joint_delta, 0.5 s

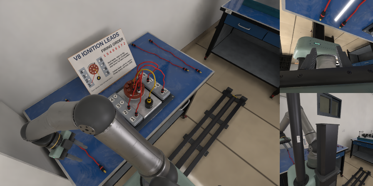R joints -18 29 16 105 -6 87 3, 348 177 1003, -55 -34 -76, 55 -83 -3, 46. Torso joints 526. Base. Camera 25 131 1768, 41 -39 -82, -70 -72 0

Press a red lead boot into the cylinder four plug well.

R528597461532589448584512 B500500500
